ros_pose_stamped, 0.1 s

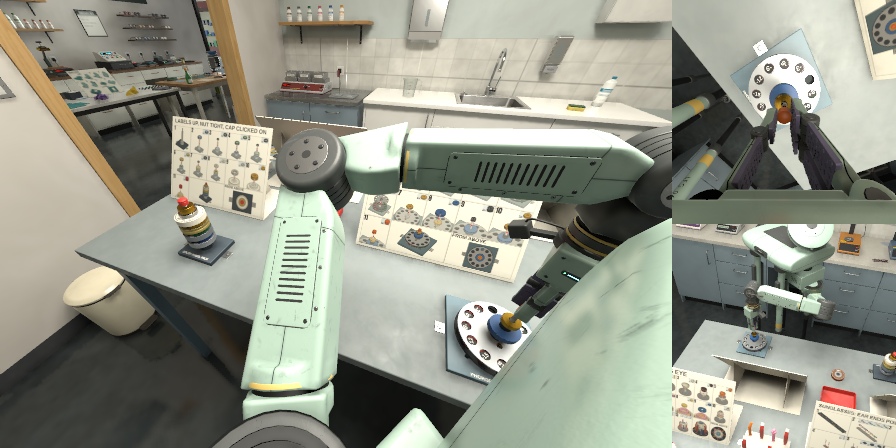R 207 -421 146, 0 0 -100, 10 -99 0, 16. Base. Head -34 40. Camera 226 -48 491, 63 -43 -64, -56 -83 0
pose: {position: {x: 0.2066, y: -0.4208, z: 0.1465}, orientation: {x: 0.999, y: 0.051, z: -0.002, w: 0.002}}
gripper: {position: 0.0162}
base: {forward: 0.0000, left: 0.0000, turn_left: 0.000}
head: {pan: -0.600, tilt: 0.700}

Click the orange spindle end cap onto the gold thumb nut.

pose: {position: {x: 0.2094, y: -0.4207, z: 0.1313}, orientation: {x: 0.999, y: 0.050, z: 0.000, w: 0.000}}
gripper: {position: 0.0000}
base: {forward: -0.0002, left: -0.0001, turn_left: 0.000}
